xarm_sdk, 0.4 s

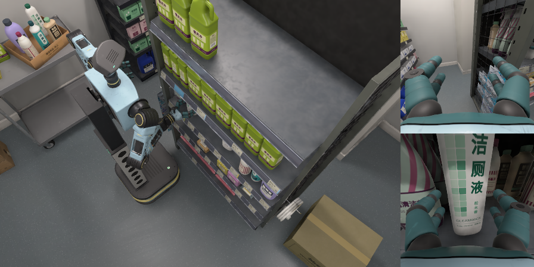R 398 -125 95, 100 0 1, 0 -100 0, 91, tips 18 -54 132, 19 53 131, -19 53 132, -19 -53 131. L 267 366 106, 94 -34 0, -34 -94 0, 89, tips 19 52 131, 19 -52 131, -19 -52 131, -19 52 131. Base. Camera -178 -1009 1655, 28 38 -88, 77 -64 -3
right.set_servo_cartesian([398.2, -125.1, 95.4, -27.3, -89.6, -152.8])
right.set_gripper_position(690)
right.move_thumb(18.2, -53.7, 131.7)
right.move_index(18.6, 53.2, 131.5)
right.move_middle(-18.6, 53.3, 131.5)
right.move_ring(-18.6, -53.2, 131.3)
left.set_servo_cartesian([267.3, 365.6, 105.5, 153.6, -89.8, 6.2])
left.set_gripper_position(674)
left.move_thumb(18.5, 52.3, 131.1)
left.move_index(18.6, -52.4, 131.4)
left.move_middle(-18.6, -51.9, 131.3)
left.move_ring(-18.6, 52.0, 131.2)
base.move(0.0, 0.0, 0.0)

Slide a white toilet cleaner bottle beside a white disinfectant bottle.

right.set_servo_cartesian([421.9, -125.1, 96.2, -84.2, -89.8, -95.7])
right.move_index(18.6, 52.6, 131.4)
right.move_middle(-18.6, 52.7, 131.5)
right.move_ring(-18.6, -53.1, 131.1)
left.set_servo_cartesian([267.2, 365.6, 105.6, 185.9, -89.8, -26.1])
left.set_gripper_position(670)
left.move_thumb(18.5, 52.1, 131.0)
left.move_index(18.6, -52.1, 131.5)
left.move_middle(-18.6, -51.9, 131.2)
left.move_ring(-18.6, 52.5, 131.1)
